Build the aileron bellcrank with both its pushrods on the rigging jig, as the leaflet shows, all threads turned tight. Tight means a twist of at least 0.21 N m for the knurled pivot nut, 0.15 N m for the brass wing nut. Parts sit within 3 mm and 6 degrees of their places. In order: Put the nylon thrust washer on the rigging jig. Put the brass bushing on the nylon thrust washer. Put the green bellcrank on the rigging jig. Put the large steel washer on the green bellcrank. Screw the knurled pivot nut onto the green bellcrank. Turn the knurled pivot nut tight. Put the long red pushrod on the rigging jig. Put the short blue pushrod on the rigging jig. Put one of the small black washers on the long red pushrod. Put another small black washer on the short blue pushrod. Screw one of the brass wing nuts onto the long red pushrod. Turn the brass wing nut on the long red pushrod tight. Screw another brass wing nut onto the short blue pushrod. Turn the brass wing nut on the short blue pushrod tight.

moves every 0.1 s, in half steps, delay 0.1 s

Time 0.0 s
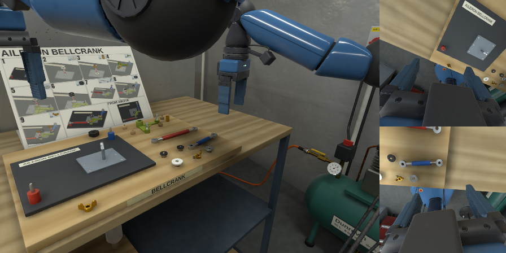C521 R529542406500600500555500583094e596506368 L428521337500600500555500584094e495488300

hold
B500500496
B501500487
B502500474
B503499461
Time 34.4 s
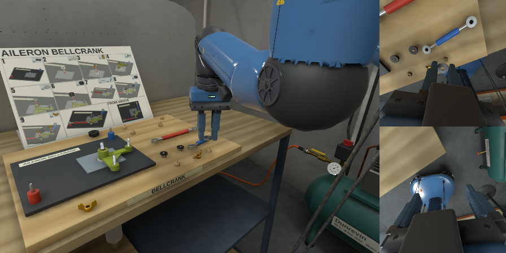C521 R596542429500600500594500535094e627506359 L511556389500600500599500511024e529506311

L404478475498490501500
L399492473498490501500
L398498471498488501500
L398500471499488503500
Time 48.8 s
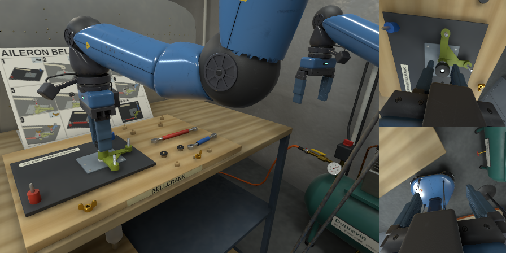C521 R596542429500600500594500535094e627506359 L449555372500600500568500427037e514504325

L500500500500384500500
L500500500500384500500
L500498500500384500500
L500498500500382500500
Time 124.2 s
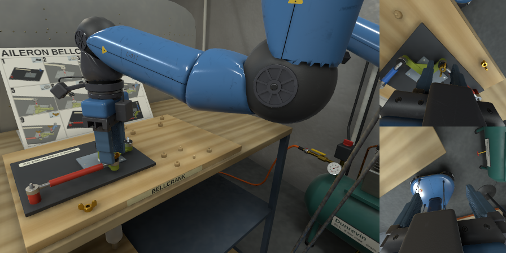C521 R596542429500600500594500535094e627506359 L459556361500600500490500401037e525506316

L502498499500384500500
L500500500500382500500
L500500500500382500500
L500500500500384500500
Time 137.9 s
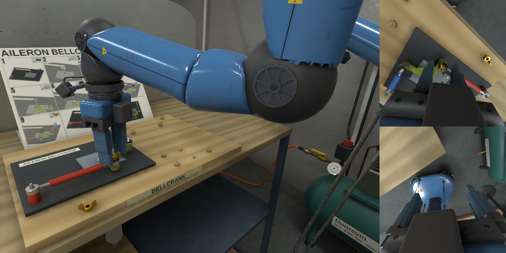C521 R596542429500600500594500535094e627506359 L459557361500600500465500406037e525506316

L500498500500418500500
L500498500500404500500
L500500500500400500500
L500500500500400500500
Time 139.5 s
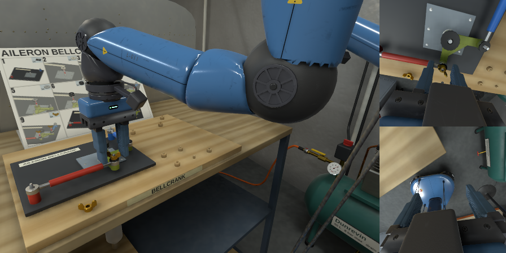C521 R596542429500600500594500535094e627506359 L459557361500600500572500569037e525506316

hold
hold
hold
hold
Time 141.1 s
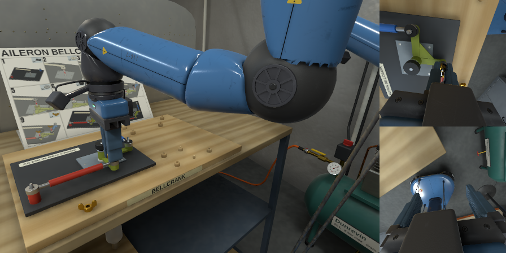C521 R596542429500600500594500535094e627506359 L459557361500600500552500415013e525506316

L500500500500602500500
L500498500500602500500
L500498500500596500500
L500500500501560502500
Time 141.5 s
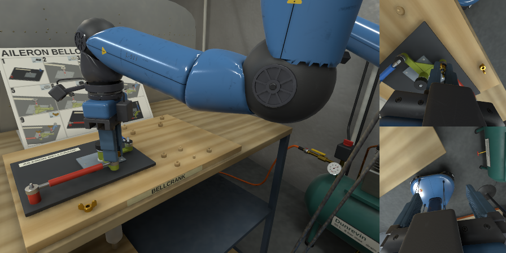C521 R596542429500600500594500535094e627506359 L459557360500600500479500402013e525506316

L501500502501522502500
hold
hold
L500498500500504500510
hold
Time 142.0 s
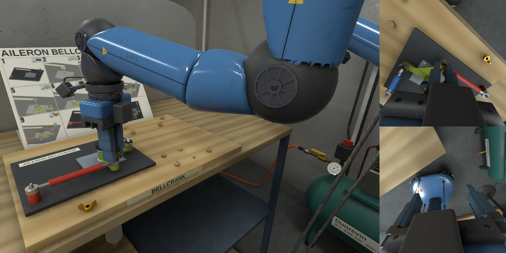C521 R596542429500600500594500535094e627506359 L459557360500600500463500407013e526506316

hold
hold
hold
L500500500
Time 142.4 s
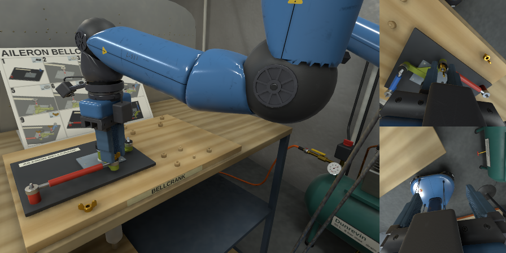C521 R596542429500600500594500535094e627506359 L459557360500600500462500407023e526506316

L500494500
L500484500
L500466500500498500500
L500444500500496500500
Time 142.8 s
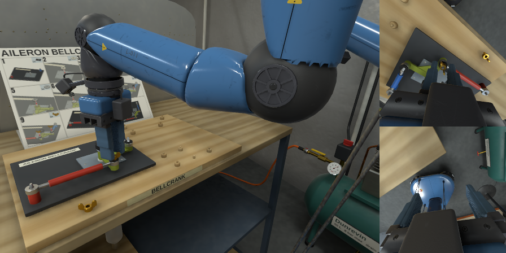C521 R596542429500600500594500535094e627506359 L459554361500600500462500408023e525506316

L499446494500472500500
L498466483500432500500
L497488477500404500500
L496504475499396498500
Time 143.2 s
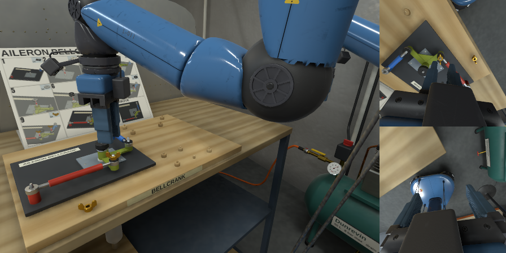C521 R596542429500600500594500535094e627506359 L459545358499600500497500400023e525506317

L495512473501394497500
L496516475500394500500
L496516475500394500500
L496514475500396500500
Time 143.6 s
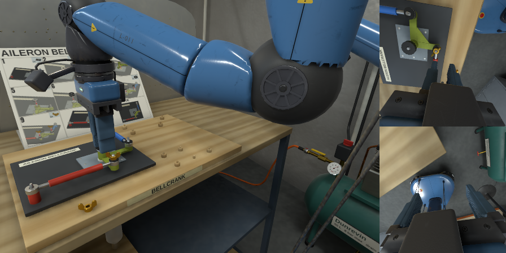C521 R596542429500600500594500535094e627506359 L458548353500600500570500429023e526506315

L496514475500396500500
L496516475498394501500
L497516477500394500500
L497516477500396500500
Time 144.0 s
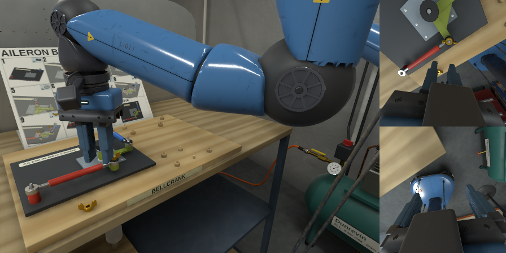C521 R596542429500600500594500535094e627506359 L457551347500600500600500502023e529506314

L496514475500394500500
L496514475500394500500
L496516475500396500500
L496516475500396500500
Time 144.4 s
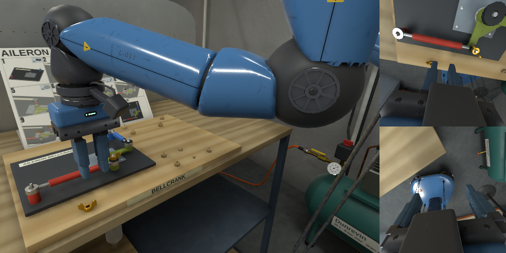C521 R596542429500600500594500535094e627506359 L456554342500600500567500574023e530506313

L496516475500394500500
L496514475500394500500
L497512477500404500500
L497512481500420500500
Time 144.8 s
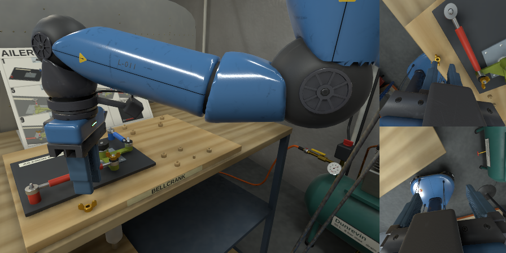C521 R596542429500600500594500535094e627506359 L455558336500600500493500600023e532506313

L498508487500446500500
L500502496500476500500
L500500500
hold
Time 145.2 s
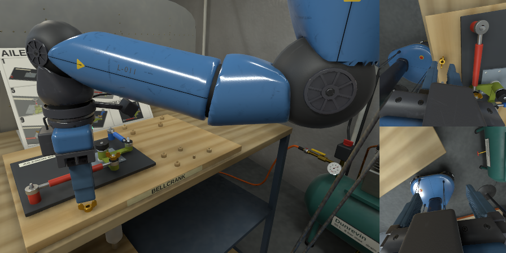C521 R596542429500600500594500535094e627506359 L455559334500600500461500592023e532506313

hold
L499514498500496500500
L498528496500494500500
L499530498500496500500
L500526500
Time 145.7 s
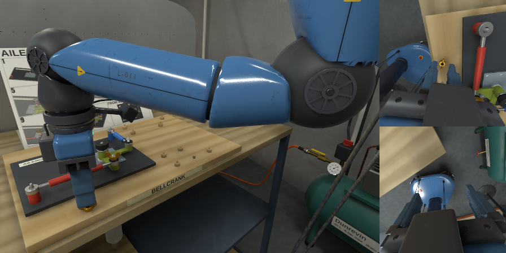C521 R596542429500600500594500535094e627506359 L455563333500600500459500591023e532506313

L500518500
L502510499
hold
hold
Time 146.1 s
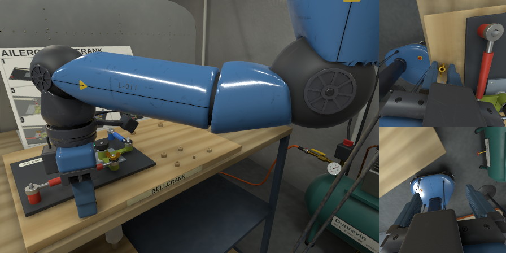C521 R596542429500600500594500535094e627506359 L455567333500600500458500591023e532506313

L500498500500500500477
hold
hold
L500500500
hold
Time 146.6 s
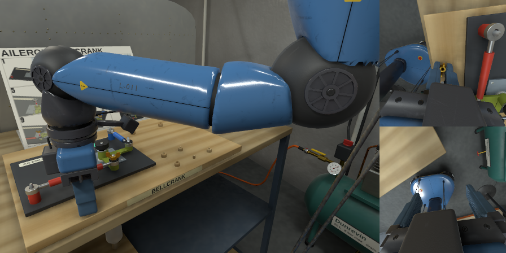C521 R596542429500600500594500535094e627506359 L455567333500600500458500591013e533506313

hold
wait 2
L500484500
L500468500500498500500
L501452506500494500500
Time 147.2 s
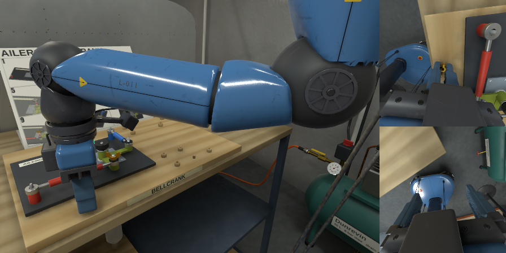C521 R596542429500600500594500535094e627506359 L455565333500600500458500591013e533506313

L502440517500484500500
L505438545500456500500
L509446571499428498500
L512466586501416497500
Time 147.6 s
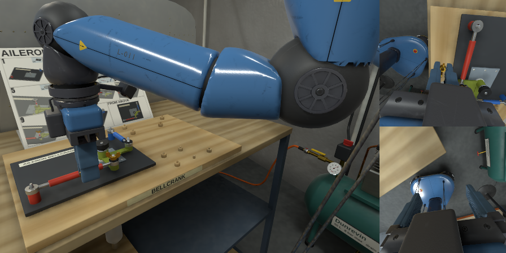C521 R596542429500600500594500535094e627506359 L456552341499600500437500578013e531506313

L511484588502412499500
L511494588500412500500
L511498588500412500500
L512500590503410501500
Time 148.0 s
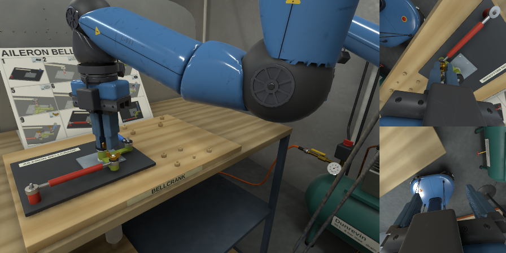C521 R596542429500600500594500535094e627506359 L458548360500600499402500522013e525506317

L513502592503408501500
L511500584502416499500
L508500563502436499500
L505500540500460500500
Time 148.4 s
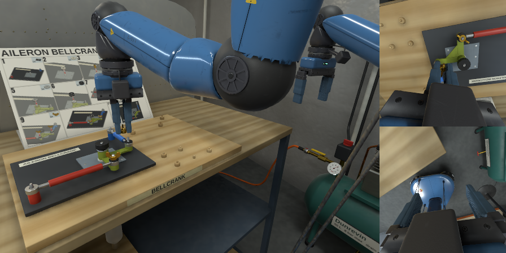C521 R596542429500600500594500535094e627506359 L461548379500600500409500459013e518505324

L504500516500482500500
L501498502
hold
hold
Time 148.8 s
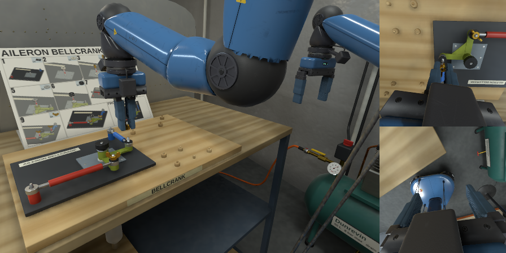C521 R596542429500600500594500535094e627506359 L461549383500600500415500447013e516504327

L502516499
L502530499
L502524499
L501512497
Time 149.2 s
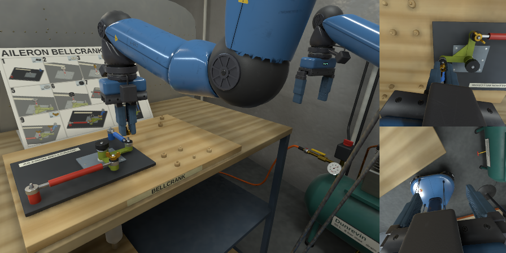C521 R596542429500600500594500535094e627506359 L462553382500600500415500447013e517504326

L499508498
L500508500
hold
hold
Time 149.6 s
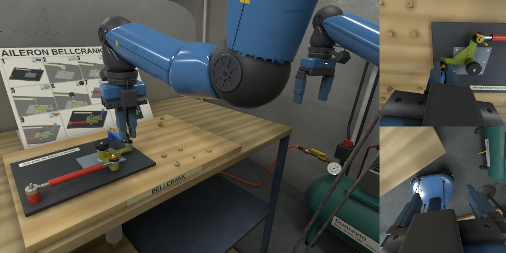C521 R596542429500600500594500535094e627506359 L462555382500600500415500448013e517505326

hold
L500506500
L500510500500508500500
L500506500500548500500
L500502500500594500500
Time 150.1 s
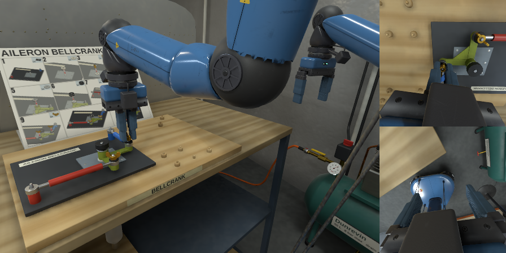C521 R596542429500600500594500535094e627506359 L462556382500600500414500450013e517505326

L500502500500614500500
L500502500502618499500
L500502500502618499500
L502502499500618500500
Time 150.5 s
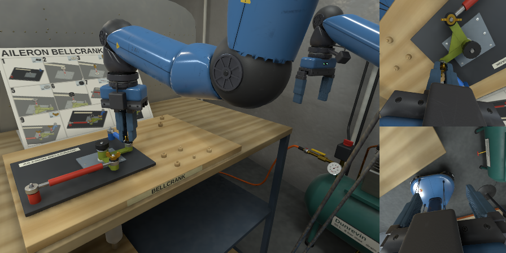C521 R596542429500600500594500535094e627506359 L462556382500600500403500526013e517505326

L502502499500618500500
L500502500500618500500
L502502499500618500500
L502502499500616500500
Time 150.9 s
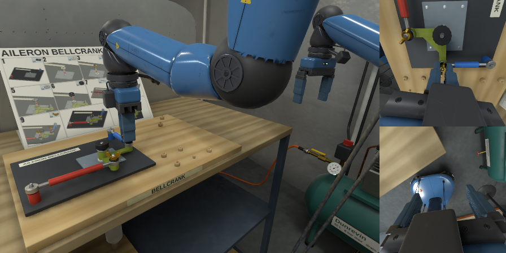C521 R596542429500600500594500535094e627506358 L462556382500600500461500592013e518505325

L502502499500616500500
L502502499500618500500
L499502498500618500500
L499502498500616500500
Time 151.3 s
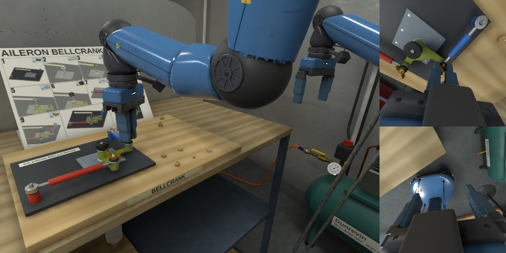C521 R596542429500600500594500535094e627506359 L462556382500600500547500588013e518505325

L499502498500616500500
L500502500500616500500
L500502500500616500500
L500502500500618500500
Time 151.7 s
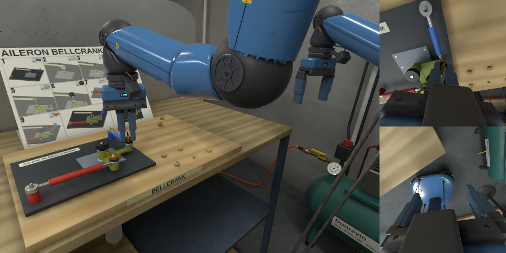C521 R596542429500600500594500535094e627506359 L462556382500600500598500518013e518505325

L499502498500618500500
L499502498500616500500
L499500498498616501500
L499500498500618500500
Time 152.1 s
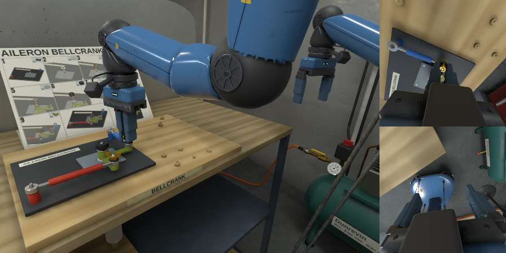C521 R596542429500600500594500535094e627506359 L462556382500600500575500434013e517505325

L500500500500618500500
L500502500501616502500
L500502500501616502500
L500500500500610500500
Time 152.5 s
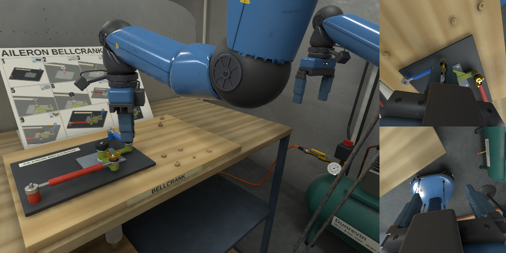C521 R596542429500600500594500535094e627506359 L462556382500600500496500400013e517505326

L500500500500568500500
hold
hold
hold
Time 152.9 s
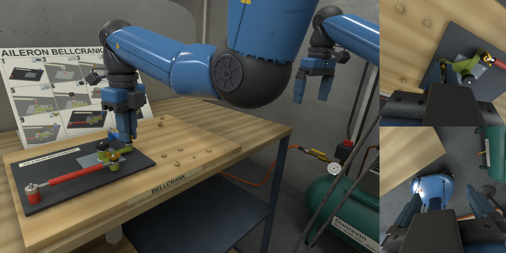C521 R596542429500600500594500535094e627506359 L462556382500600500446500416013e518505325

L500502500500500500524
hold
hold
hold
hold
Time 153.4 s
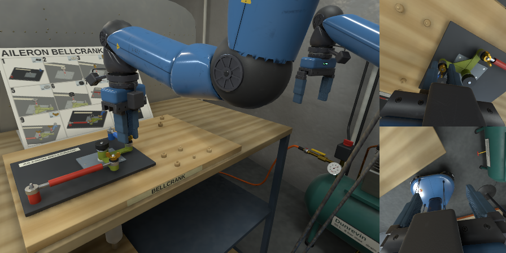C521 R596542429500600500594500535094e627506359 L462556382500600500446500416030e518505325

hold
L500498500500474500500
L500498500500426500500
L500498500500394500500
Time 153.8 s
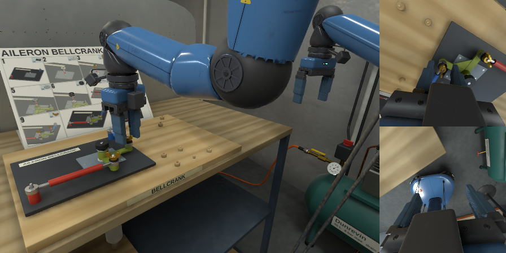C521 R596542429500600500594500535094e627506359 L462556382500600500453500412037e518505325

L500498500502384499500
L500498500502384499500
L502500499500384500500
L500500500500382500500
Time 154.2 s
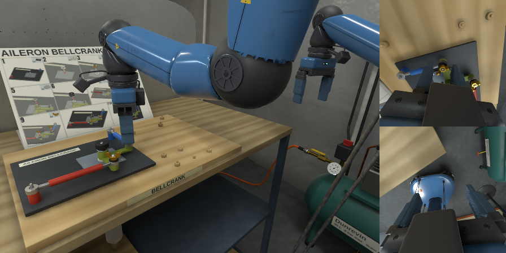C521 R596542429500600500594500535094e627506359 L462556382500600501535500406037e518505325

L500500500500382500500
L500500500500384500500
L500500500500384500500
L500500500499384498500
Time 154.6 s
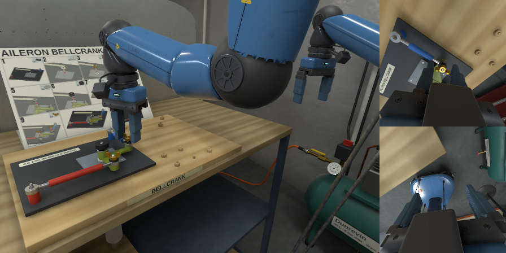C521 R596542429500600500594500535094e627506359 L462556382500600500595501470037e518505325

L500500500499384498500
L499498498500382500500
L501498497501382502500
L502500499500384500500
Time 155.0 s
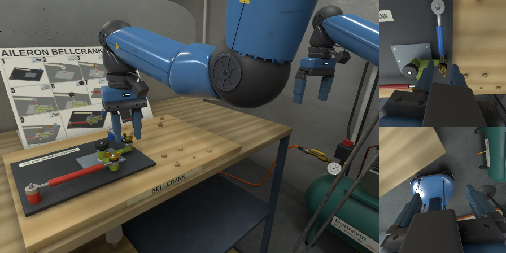C521 R596542429500600500594500535094e627506359 L461556382500600500583500556037e517505326

L500500500500384500500
L500500500500384500500
L500500500500384500500
L500500500500382500500
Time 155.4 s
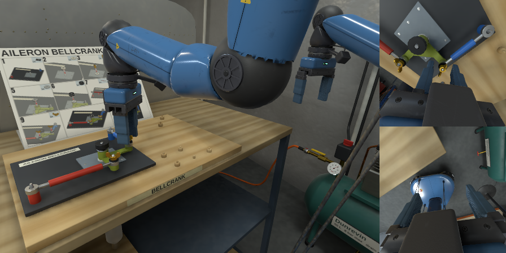C521 R596542429500600500594500535094e627506359 L462556382500600500508500600037e518505326

L500498500500382500500
L500498500500384500500
L500500500501384502500
L500500500501382502500
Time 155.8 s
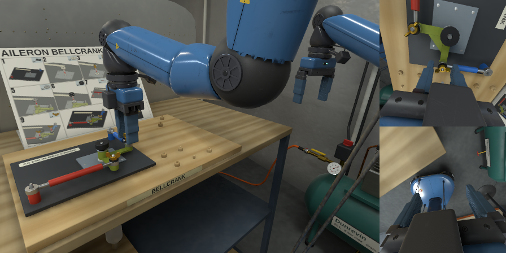C521 R596542429500600500594500535094e627506359 L462556382500600500427501569037e517505326

L500500500500382500500
L500500500500384500500
L500500500500384500500
L500498500500410500463
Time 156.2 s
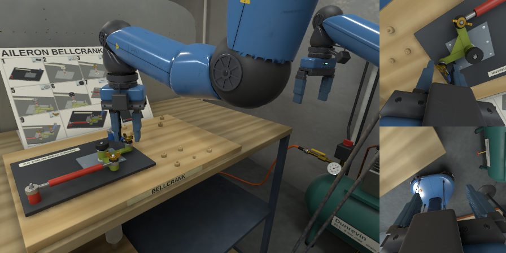C521 R596542429500600500594500535094e627506359 L462556382500600500401500485037e517505326

L500498500500458500500
hold
hold
L502500499500500500500
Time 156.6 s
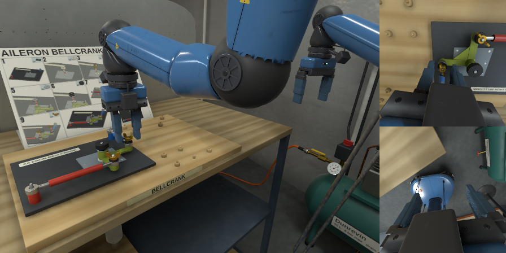C521 R596542429500600500594500535094e627506359 L462556382500600500415500447028e517505326

hold
hold
hold
L500500500500526500500
L500500500500574500500
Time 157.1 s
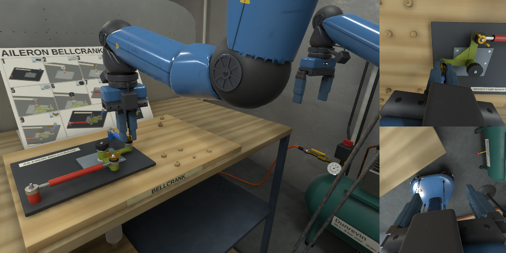C521 R596542429500600500594500535094e627506359 L462556382500600500415500447013e517505326

L500500500500606500500
L500500500502616499500
L500500500502616499500
L500500500500616500500
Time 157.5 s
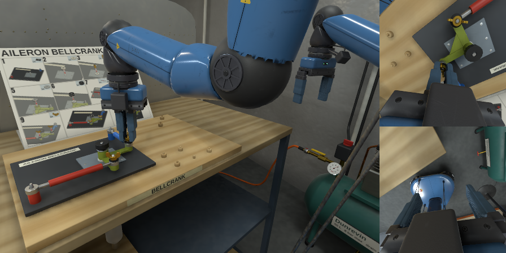C521 R596542429500600500594500535094e627506359 L462556382500600500401500516013e518505325

L500500500500616500500
L500500500500618500500
L500500500500618500500
L500500500500618500500
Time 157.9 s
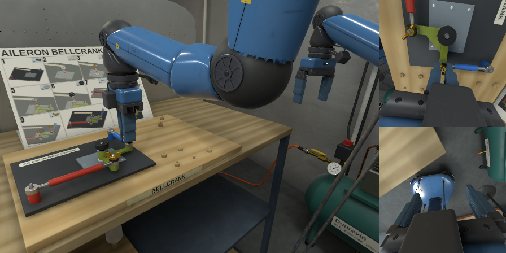C521 R596542429500600500594500535094e627506359 L462556382500600500450500587013e518505325

L500500500500618500500
L500500500500616500500
L500500500500616500500
L500500500500616500500
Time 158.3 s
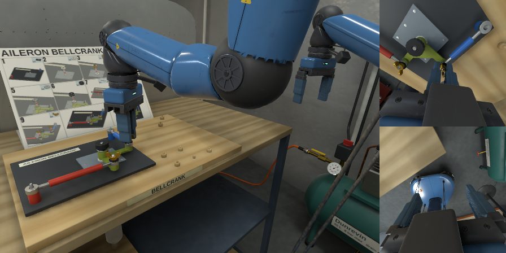C521 R596542429500600500594500535094e627506359 L462556382500600500537500593013e518505325

L500500500500616500500
L500500500500618500500
L500500500500618500500
L500500500500616500500
